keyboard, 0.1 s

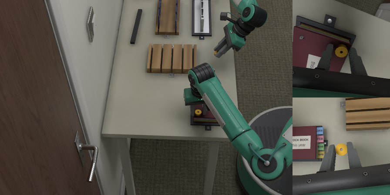R 228 1203 1195, -57 82 -4, -6 0 100, 23. L 135 1291 967, 0 100 1, -100 0 -8, 34. Base. Camera 1345, -4 78 63, 100 5 0

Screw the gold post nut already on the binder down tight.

R> x9 L> q1
